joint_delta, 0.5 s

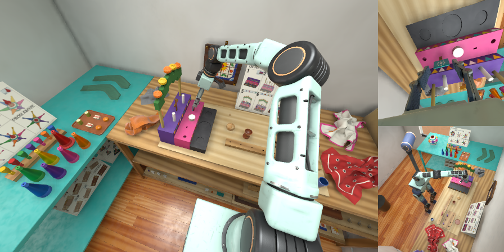R joints 1 57 42 69 -24 56 -55, 609 302 187, 1 27 -96, -100 0 -1, 69. Torso joints 442. Base. Camera -8 158 751, 59 19 -79, 30 -95 0

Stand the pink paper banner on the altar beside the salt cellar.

R647358498702561420559500 B500500500
